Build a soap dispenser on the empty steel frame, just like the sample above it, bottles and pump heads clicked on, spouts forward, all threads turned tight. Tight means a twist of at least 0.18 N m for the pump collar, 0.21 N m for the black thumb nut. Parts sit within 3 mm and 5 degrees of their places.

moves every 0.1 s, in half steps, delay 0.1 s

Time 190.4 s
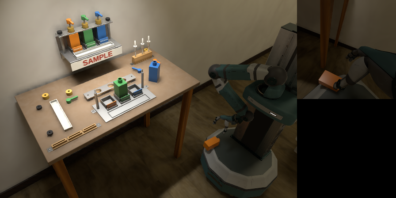C543 R634817520469594484455500589088t515495624i521598625m504598625e612713547

R499510498e499512498
R500522500e500526500
R500536500e500540500
R500548500e502548499
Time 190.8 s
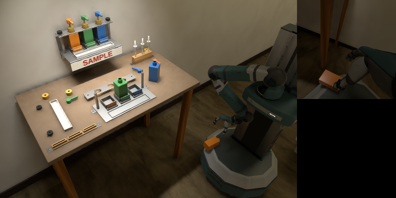C543 R634820519469594484455500589088t515495624i521598625m504598625e611716547

R500558500e503554498
R500554500e503552498
R500544500e502546499
R500540500e500542500
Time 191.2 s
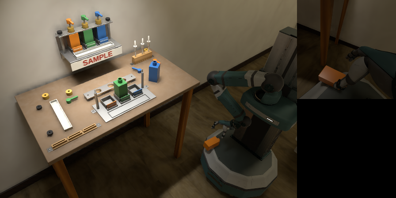C543 R634831519469594484455500589088t515495624i521598625m504598625e612727546

R500542500e500542500
R500540500e500542500
R500532500e498536501
R500516500e498520501
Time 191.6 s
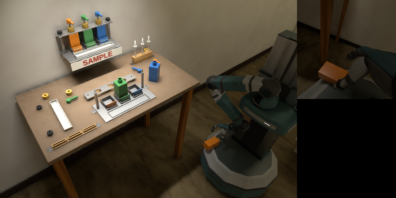C543 R634840519469594484455500589088t515495624i521598625m504598625e612736546

hold
R500500500
hold
hold
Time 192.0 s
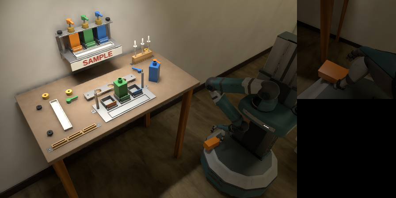C543 R634842519469594484455500589088t515495624i521598625m504598625e611739547

R498520501502496499500t500508500i500495500m500495500
R496540500502494496500
R496548500502494496500t500507500i500495500m500495500
R498548501i500495500m500495500
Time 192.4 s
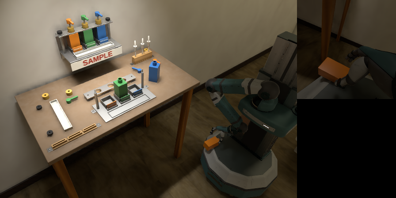C543 R633848519471594484452500588077t515502624i521594625m504594625e612741546

R500544500t500508500i500495500m500497500
R500538500t500501500i500497500m500497500
R500528500
R500520500
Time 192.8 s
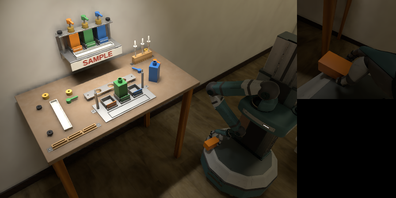C543 R633857519471595484452500587068t515507624i521589625m504590625e614747544

hold
hold
hold
Rt500507500i500495500m500495500
hold
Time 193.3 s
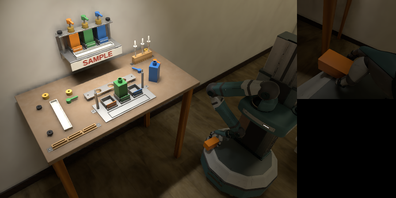C543 R633858519471595484452500587069t515505624i521589625m504590625e614748543

Ri500495500m500495500
Rt500505500i500495500m500495500
R500502500t500505500i500495500m500495500
Ri500495500m500495500
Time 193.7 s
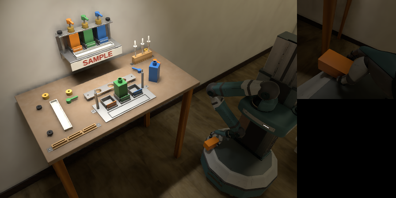C543 R633858519472595484452500588056t515512624i521583625m504584625e614748543

R500500500t500499500i500495500m500495500
Rt500501500i500499500m499500500
Rt501516498i500491499m500496499
Rt502532494i500483497m500492498
